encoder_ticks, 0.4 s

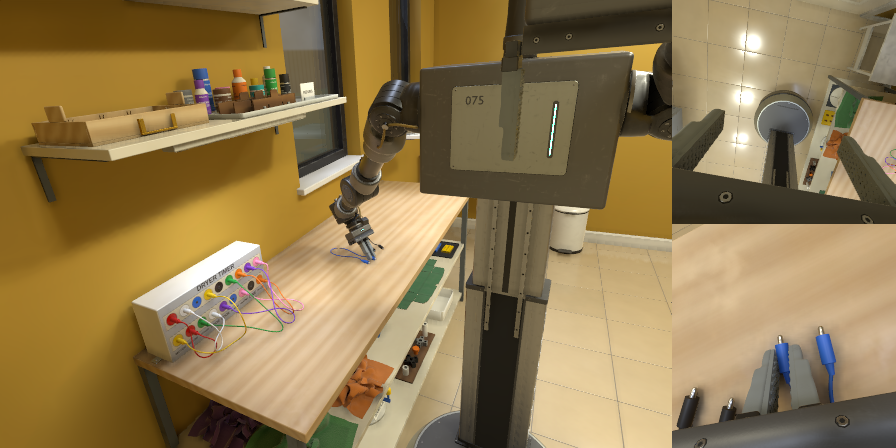R joints -31 29 123 20 36 -91 123, -270 -524 16, 12 53 -84, 98 -22 0, 11. L joints 138 -1 -133 65 -78 61 143, 574 128 641, 0 0 -100, 0 -100 0, 110. Torso joints 931. Base. Camera 942 118 717, -78 -51 -38, -52 85 -8
1696,2378,3450,2271,2461,1007,3452,11,3623,2041,534,2791,1164,2737,3675,110,931,0,0,2048

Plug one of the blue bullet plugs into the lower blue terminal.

1708,2359,3394,2337,2561,950,3368,0,3623,2040,533,2790,1164,2738,3674,110,931,0,0,2048
